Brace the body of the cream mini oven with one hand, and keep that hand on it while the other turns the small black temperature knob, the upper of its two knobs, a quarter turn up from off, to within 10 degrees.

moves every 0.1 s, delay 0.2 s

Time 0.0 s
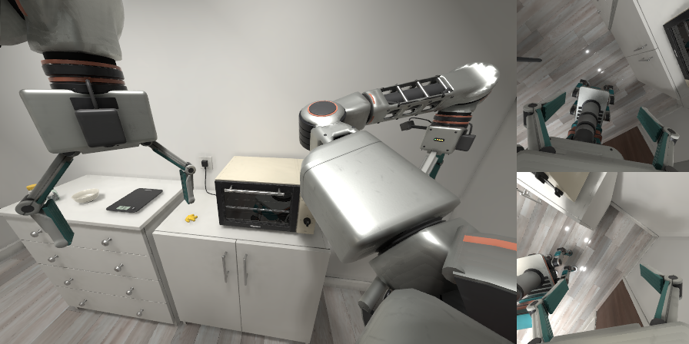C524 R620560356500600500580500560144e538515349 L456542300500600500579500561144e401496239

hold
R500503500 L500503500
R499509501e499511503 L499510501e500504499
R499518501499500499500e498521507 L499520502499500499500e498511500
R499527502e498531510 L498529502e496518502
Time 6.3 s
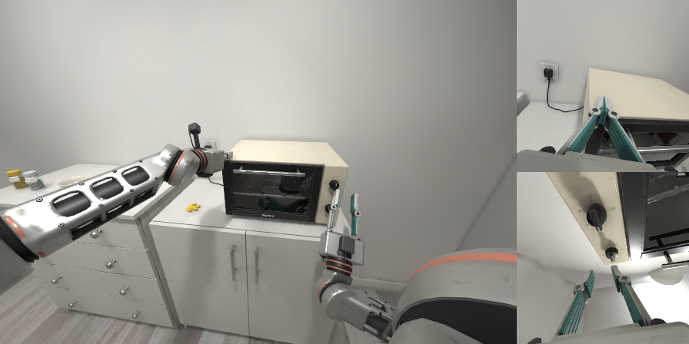C524 R568572361526437573404486523039e625617274 L475547397531519593595500469000e419543260

R494502501501497495500
hold
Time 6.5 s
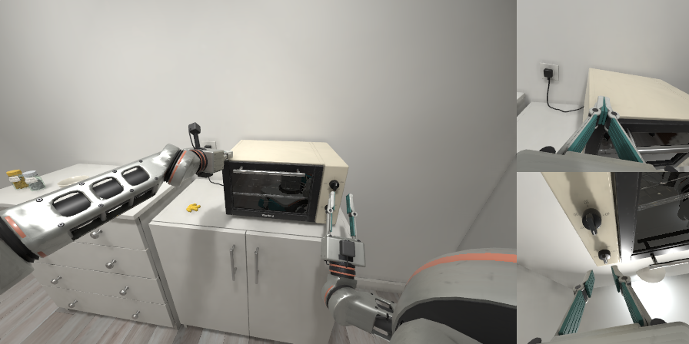C524 R566572361518434573402494518039e631611275 L475547397531519593595500469000e419543260

hold
hold
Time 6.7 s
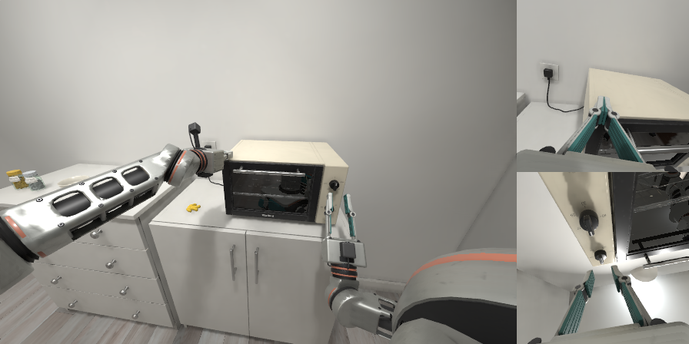C524 R564573361512433573401499514039e632609276 L475547397531519593595500469000e419543260

hold
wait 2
R500501502
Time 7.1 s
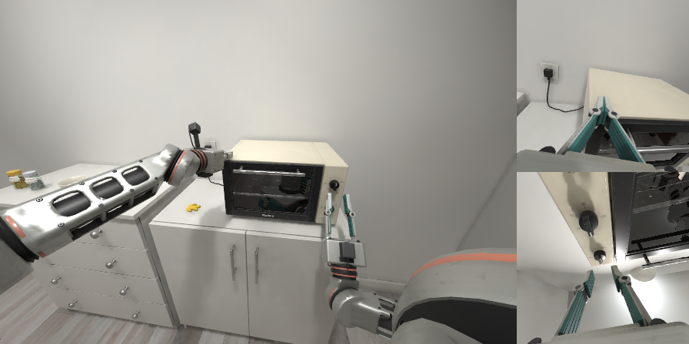C524 R564573361511433573401500514039e632609276 L475547397531519593595500469000e419543260

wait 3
R502496509
R503493517500499500500
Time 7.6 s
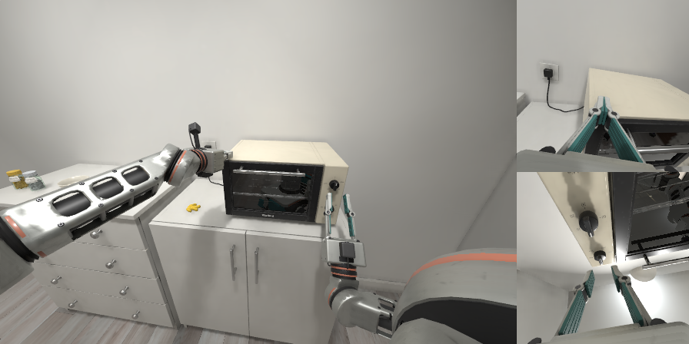C524 R564573361511433573401500514039e632609276 L475547397531520593595500469000e419543260

R504490522
R504492521
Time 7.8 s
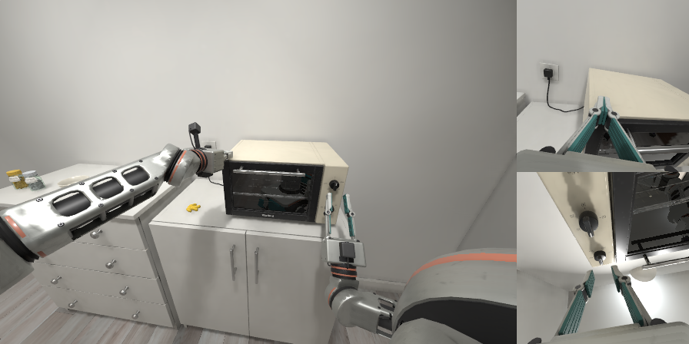C524 R564573361511433573401500514039e632609277 L475547397531520593595500469000e419543260

R503493517499500500500
R503496513
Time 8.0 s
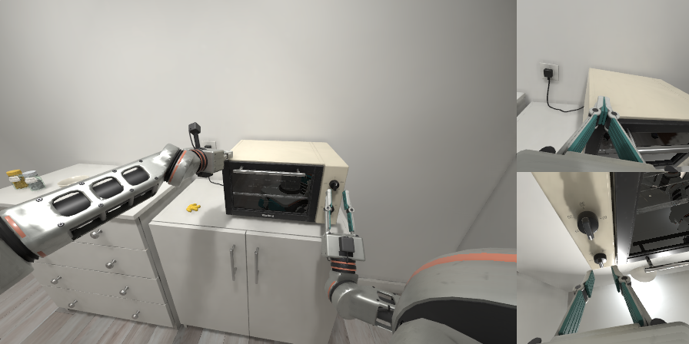C524 R565571365510433573401500513039e633607280 L475547397531520593595500469000e419543260

R502497508
hold
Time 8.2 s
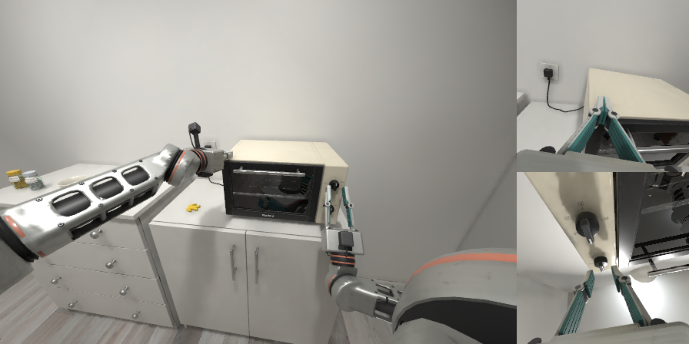C524 R565570368510433573401500513039e634606282 L475547397531520593595500469000e419543260

hold
R499501501500500500461
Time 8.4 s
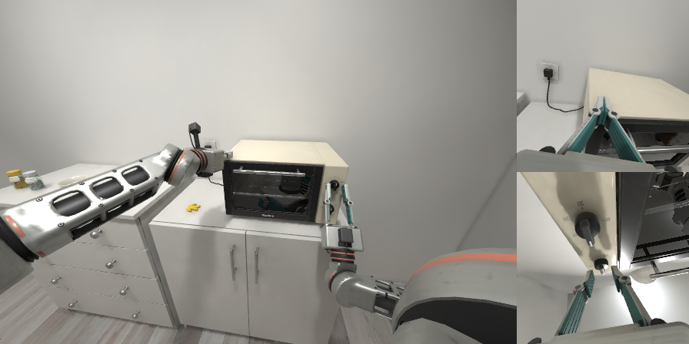C524 R566569369510433573401500513039e634605284 L475547397531520593595500469000e419543260

hold
hold
hold
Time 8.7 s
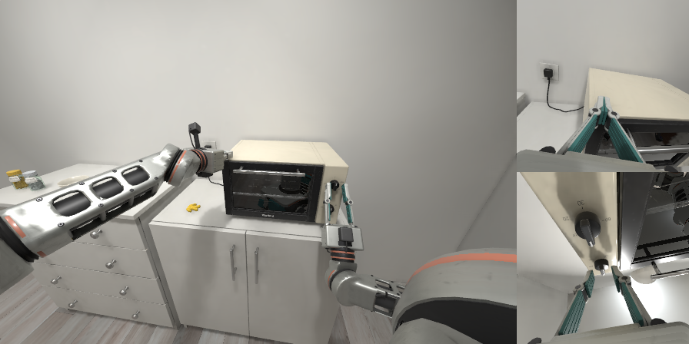C524 R566569370510433574401500513039e634605284 L475547397531520593595500469000e419543260

hold
hold
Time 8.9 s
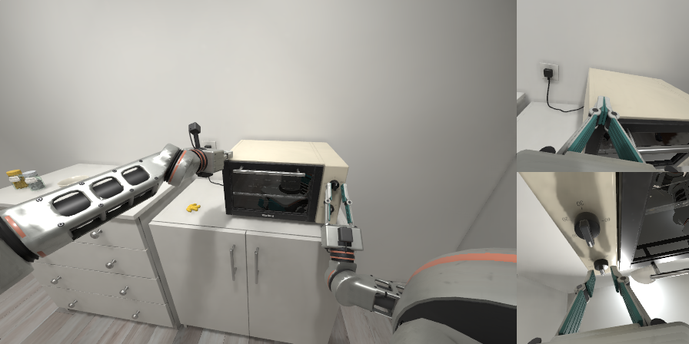C524 R566569370510433573401500513028e634605284 L475547397531520593595500469000e419543260

R500501502500499501500
R500501502501499507500
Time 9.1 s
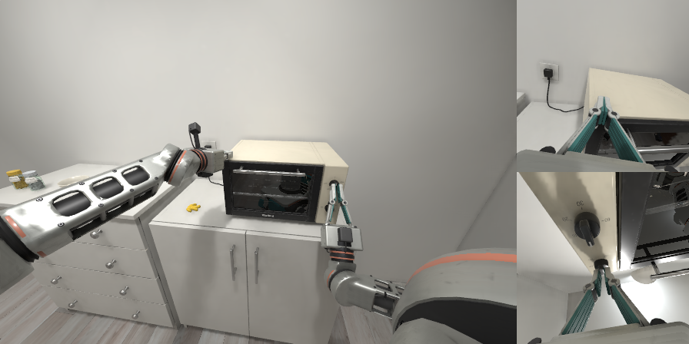C524 R566569370511433573401500514008e634605284 L475547397530520593595500469000e420543260

R499501502502500515500
R499501502503500522500
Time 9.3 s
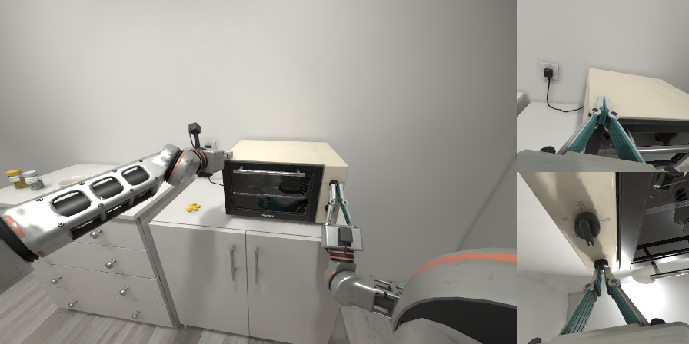C524 R566569370510433573401500514009e634605284 L475547397530520593595500469000e419543260

R499500502503500524500
R499500502503499524500
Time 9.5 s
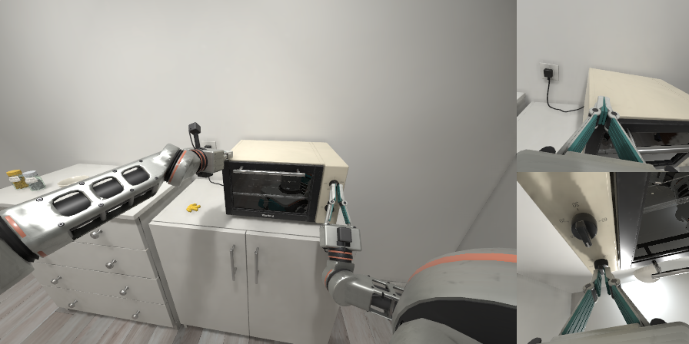C524 R566569370513433573401496513009e631608284 L475547397530520593595500469000e420543260

R499500502503499524500 L500507502
R499500502503499524500
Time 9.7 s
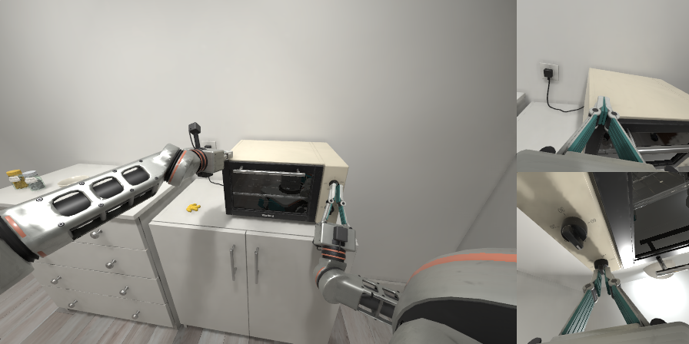C524 R566569370522434572402483513009e624615284 L475547397530520593595500469000e420543260

R499500502503499525500
R499500502503499524500
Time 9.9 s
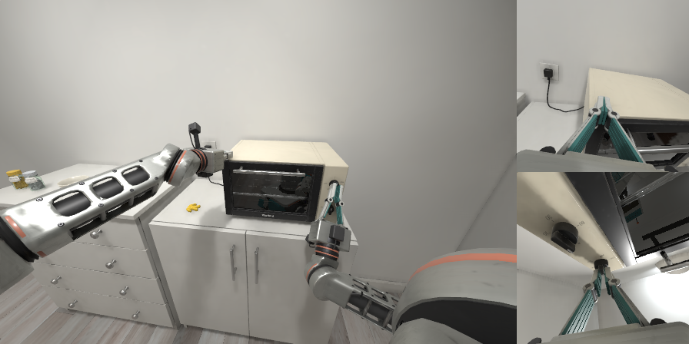C524 R565569370531436570406469513009e618621285 L475547397530520593595500469000e419543260

R499500502503499524500
R499500502503499524500
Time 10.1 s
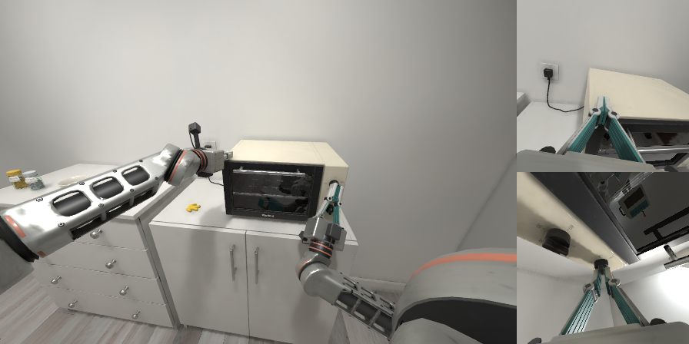C524 R565569370542441569413452512009e610625286 L475547397530520593595500469000e420543260

R499500502504499524500
R499500502504499524500
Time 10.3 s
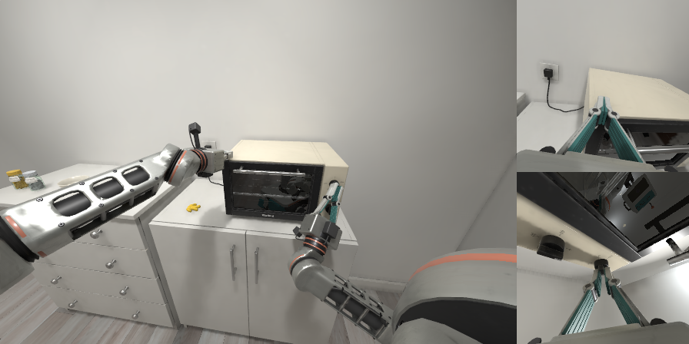C524 R565569370548445568419443511009e603629286 L475547397530520593595500469000e420543260

R499500502504499524500
R499499502504499524500
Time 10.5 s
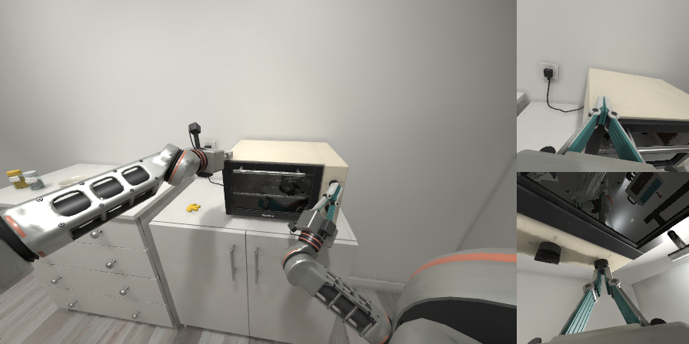C524 R565569370556451567428431510009e595632288 L475547397530520593595500469000e420543260

R499499502504499524500
R499499502504499523500
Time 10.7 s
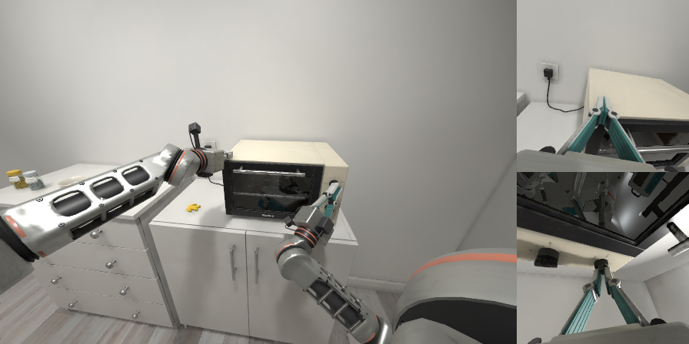C524 R565569370562458566438422509009e587634289 L475547397530520593595500469000e420543260

R499499502504500523500
R499499502504500523500
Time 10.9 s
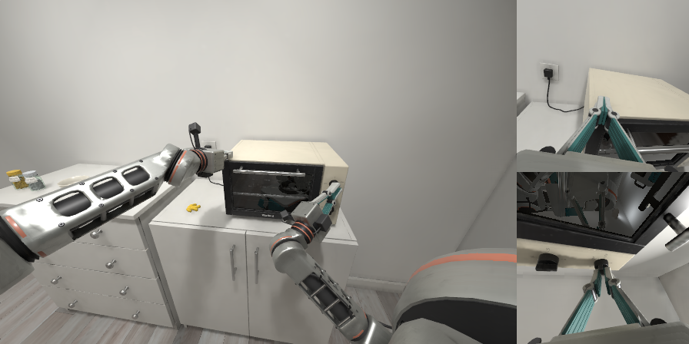C524 R565569370568467566450413507009e579636290 L475547397530520593595500469000e420543260

R499499502504500523500
R500499502504500524500
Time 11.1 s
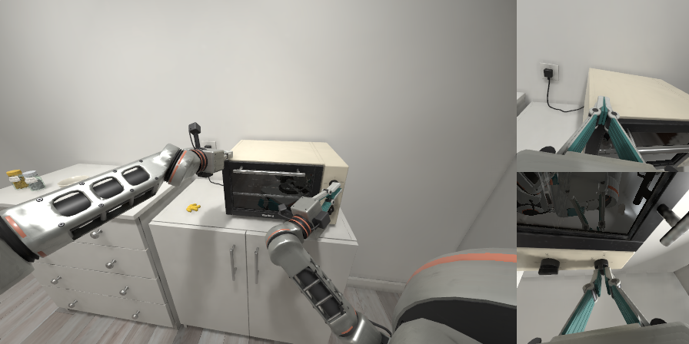C524 R565568370572475565463407505009e572636291 L475547397530520593595500469000e419543260

R500499502504500523500
R500499502503500516500
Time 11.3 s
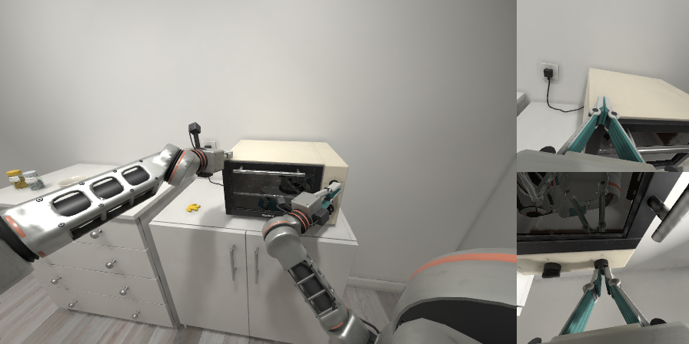C524 R565568370575484565476403504009e565636293 L475547397530520593595500469000e419543260

hold
hold
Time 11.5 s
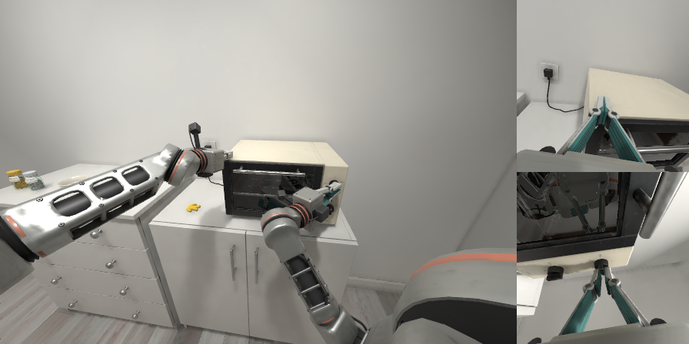C524 R565568370576494564491400502009e557635294 L475547397530520593595500469000e420543260

hold
R500500502501500500530
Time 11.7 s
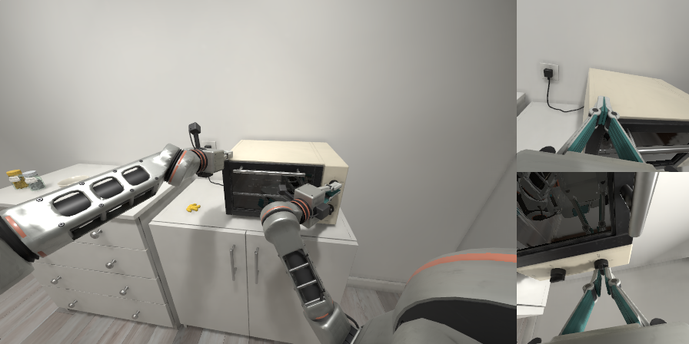C524 R565568370577501564501400500009e554635295 L475547397530520593595500469000e420543260

hold
hold
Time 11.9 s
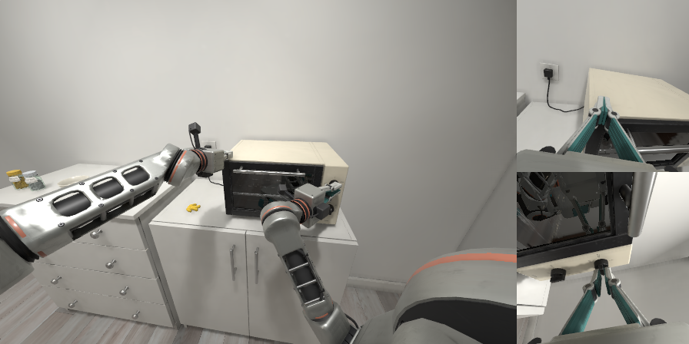C524 R565568370577501564501400500009e553634295 L475547397530520593595500469000e419543260

R500501501
hold
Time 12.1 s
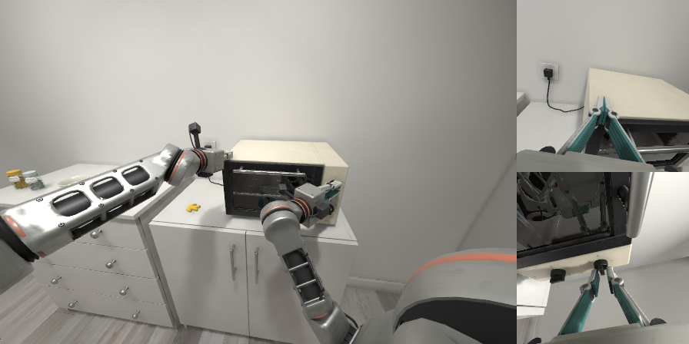C524 R565568370577501564502400500028e553634295 L475547397530520593595500469000e420543260

hold
R499501499500500499500 L500505502
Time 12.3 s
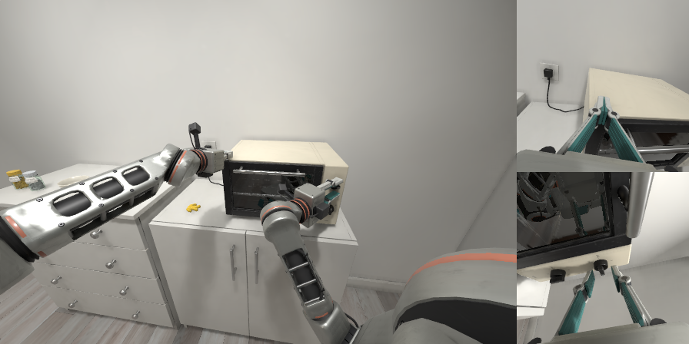C524 R565568370577501564502400499039e554634296 L475547397530520593595500469000e420543260

R497501491499504495500 L499497500
R492501480499508491540 L498488496498500500540
R486502464498513487540 L492480479499500500540
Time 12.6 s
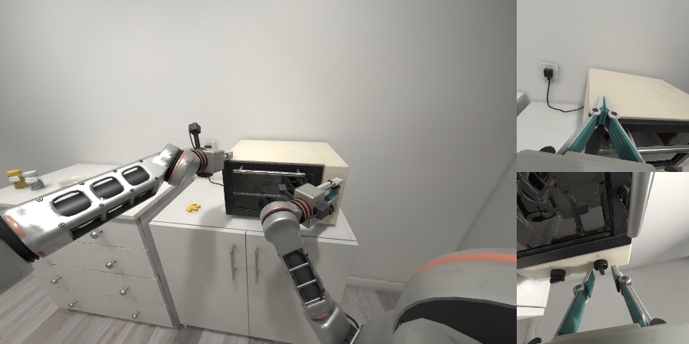C524 R565568370577501564501400499039e554635295 L475547397530520593595500469000e420543260

R482502451498515485540 L486474459500500500540
R480504445497517484540 L481478443500500500540
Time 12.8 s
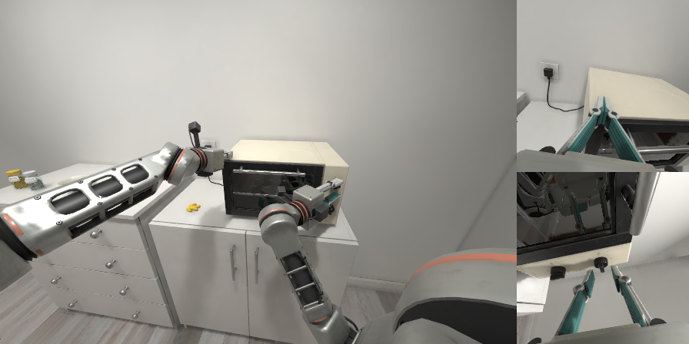C524 R564568368578499563499400500039e553635293 L475547397530520593595500469000e419542260

R481505449497517483540 L480484441500500500540
R487505466498513488540 L486492457499500500540
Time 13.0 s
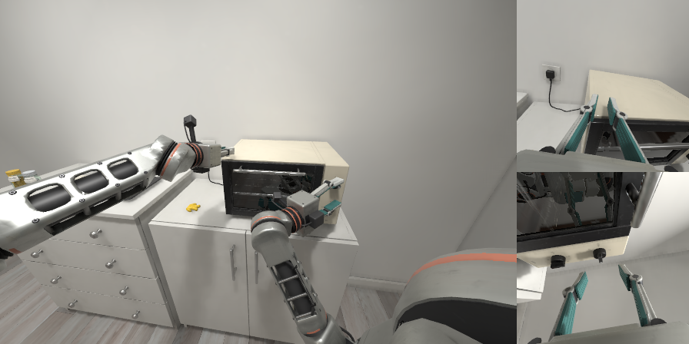C524 R561568360583492555489401502079e549636286 L473542391530521593595500469037e413539257

R493503482499507493532 L493497477499500500540
L498500493499500500540
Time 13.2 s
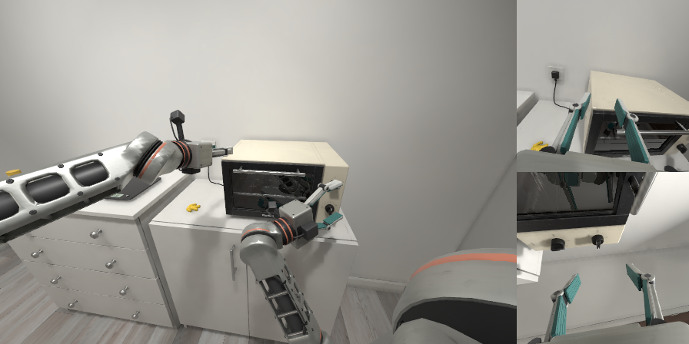C524 R558569351587485547480402505112e545638279 L469539381530520593595500469064e403538251

L501502500499500500539
L499501500500500500500
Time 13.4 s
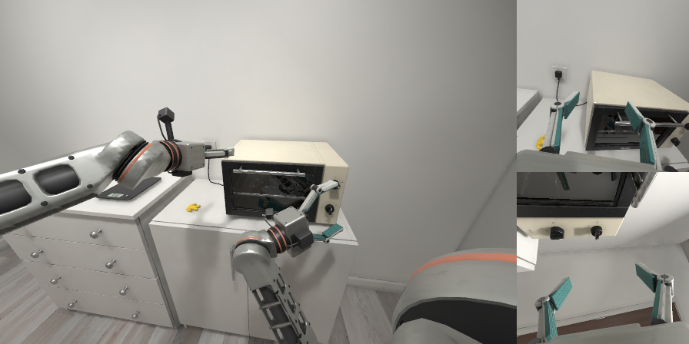C524 R556569346588480542475403507141e544638275 L468537376530520593595500470105e398537248

hold
hold
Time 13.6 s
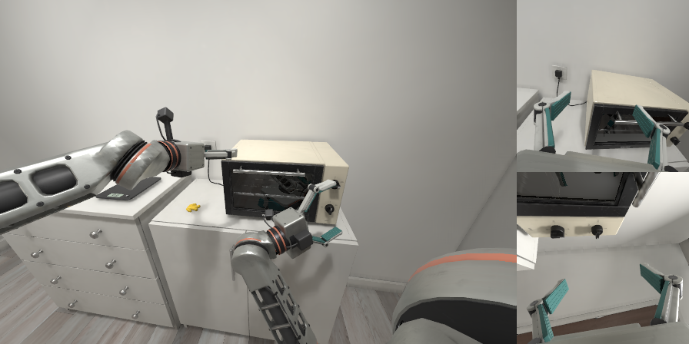C524 R556570346588480542474404507144e544638274 L467537375530521593595500470142e398537248

hold
hold
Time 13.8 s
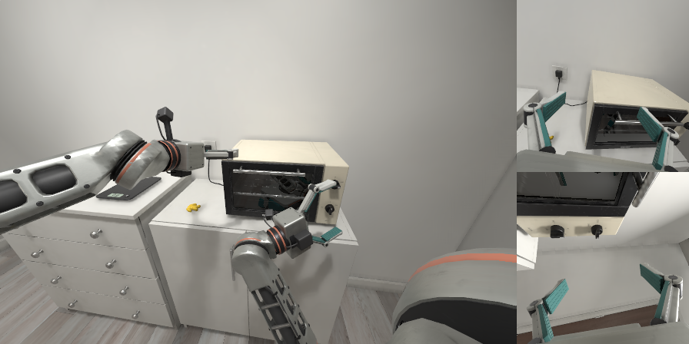C524 R556570346589480542474404507144e544638275 L467537375530521593595500470144e398537248

hold
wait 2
R500500499 L500502501
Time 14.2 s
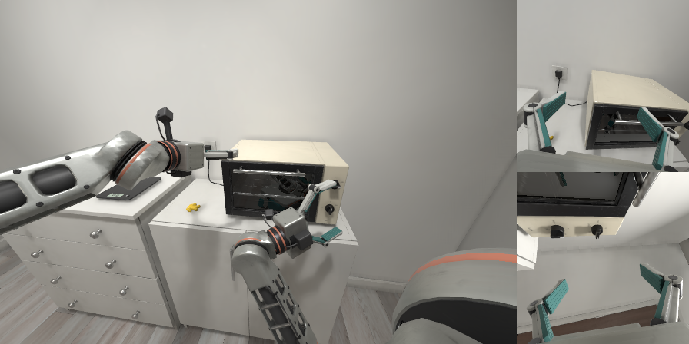C524 R556570346589480542474404507144e544638274 L467537375530521593595500470144e398537248

hold
hold
hold
